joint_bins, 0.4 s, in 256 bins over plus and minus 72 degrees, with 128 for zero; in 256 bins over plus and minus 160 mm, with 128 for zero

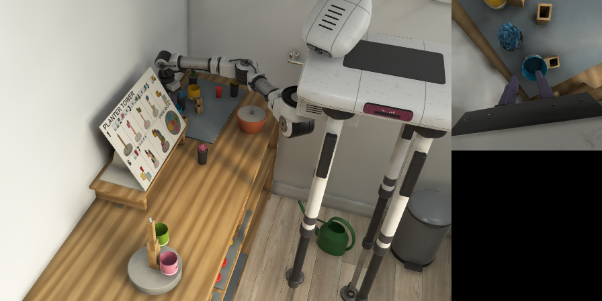R joints 51 90 -95 56 -95 90 118, 841 -295 884, -6 -13 -99, -92 40 0, 36. Torso joints 653. Base. Camera 129 1384 2164, 19 -73 -66, -96 -29 4

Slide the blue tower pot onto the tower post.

125 122 125 120 125 122 125 84 128 128 128 128
